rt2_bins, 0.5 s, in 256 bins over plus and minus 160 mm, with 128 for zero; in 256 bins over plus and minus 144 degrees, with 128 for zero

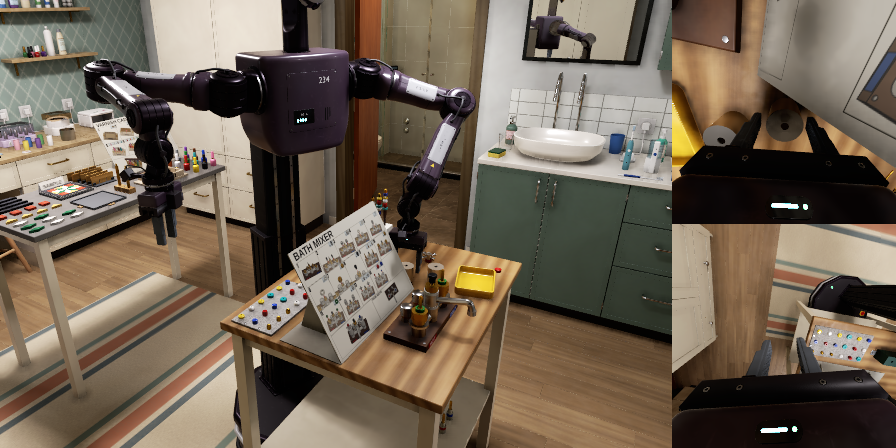R 205 -469 310, 0 0 -100, -64 77 0, 36. L 294 230 46, 0 0 -100, -87 -50 0, 64. Base. Camera 1337 -781 814, -75 53 -40, 58 81 -1

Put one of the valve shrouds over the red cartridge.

0 128 128 128 128 128 128 173 128 128 127 128 128 128 153 128 128 128
